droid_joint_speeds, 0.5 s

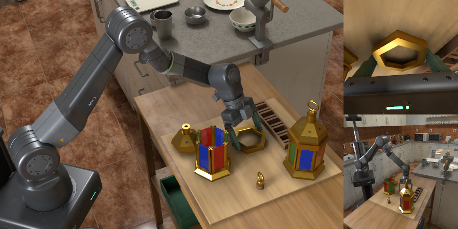R joints -49 58 72 -34 48 97, 586 384 846, 39 -18 -90, 43 90 0, 101. Torso joints 437. Base. Camera 811 -728 1976, -30 68 -67, 94 33 -8

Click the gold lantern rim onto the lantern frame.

[0.00, -0.21, 0.00, 0.09, 0.16, -0.19, 0.21, 0.000, 0.000, 0.000, 0.000]
